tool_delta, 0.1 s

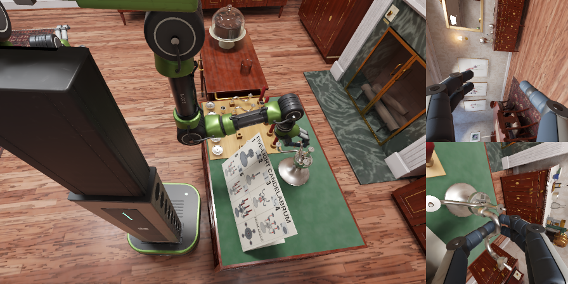R 381 756 471, 71 70 -6, 70 -72 -2, 4, tips 0 -11 144, 12 10 146, -12 11 146. L -610 585 884, -22 18 96, 4 98 -18, 80, tips 0 49 146, 12 -48 147, -12 -48 147. Base. Camera 1817, 2 85 53, 100 -2 0

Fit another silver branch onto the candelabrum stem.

R461502544501481519496t500519490i500485493m500485493 L500500500500500500501t500500500i500500500m500500500 B500500500
